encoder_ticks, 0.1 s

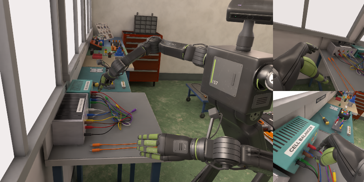R joints 101 68 -120 92 -131 80 -35, 508 -547 111, 41 -10 -91, -23 -97 1, 7, tips 15 31 125, 15 62 126, 6 44 71, -10 40 65, -22 40 57. L joints 32 50 -27 99 102 -42 14, 526 161 191, -2 -85 -53, -96 17 -23, 96, tips 15 12 123, 21 -106 124, 4 -106 125, -13 -107 122, -28 -104 102. Torso joints 455. Base. Camera 872 684 602, -42 -83 -36, -90 43 6
3196,2824,688,3093,559,2959,1654,7,15,31,125,15,62,126,6,44,71,-10,40,65,-22,40,57,2407,2619,1742,3178,3206,1566,2207,96,15,12,123,21,-106,124,4,-106,125,-13,-107,122,-28,-104,102,455,0,0,2048

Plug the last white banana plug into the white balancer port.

3212,2787,675,3126,576,2956,1615,7,15,31,124,16,62,125,6,44,72,-10,40,66,-22,40,59,2408,2617,1741,3174,3206,1565,2205,96,15,12,123,21,-106,124,4,-106,125,-13,-107,122,-28,-104,102,456,0,0,2048
